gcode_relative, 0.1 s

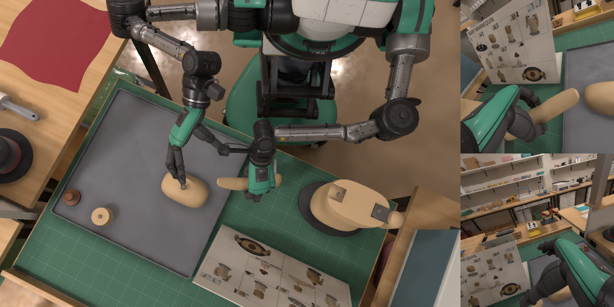R 500 -296 360, 60 43 -67, 57 -82 -1, 96, tips 15 -12 123, 21 106 124, 4 106 125, -13 107 122, -28 104 102. L 508 -183 95, -4 -17 -98, -98 -20 7, 30, tips 15 -23 124, 24 -68 125, 6 -69 125, -10 -42 56, -22 -42 51. Base. Camera 642 -234 1187, -20 0 -98, -3 100 0

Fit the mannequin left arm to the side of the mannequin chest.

T2 G91 G1 X-0.2 Y2.2 Z10.6 A1.2 B-1.9 C-1.9 S15.7
